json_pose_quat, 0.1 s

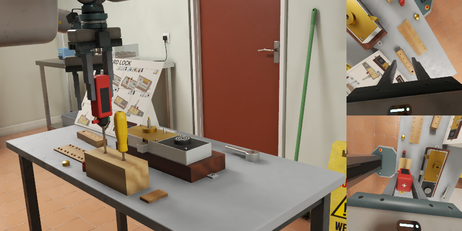R 324 110 232, 0 0 -100, 100 0 0, 42. L 446 388 142, 0 0 -100, -87 50 0, 54. Base. Camera -209 -780 417, 64 73 -24, 74 -67 -5
{"right": {"position": [0.324, 0.110, 0.232], "rotation": [0.001, -0.707, -0.707, 0.000], "gripper": 0.042}, "left": {"position": [0.446, 0.388, 0.142], "rotation": [0.000, -0.500, 0.866, 0.000], "gripper": 0.054}, "base": [0.000, 0.000, 0.000]}

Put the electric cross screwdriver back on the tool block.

{"right": {"position": [0.324, 0.110, 0.229], "gripper": 0.030}, "left": {"position": [0.446, 0.388, 0.143]}}
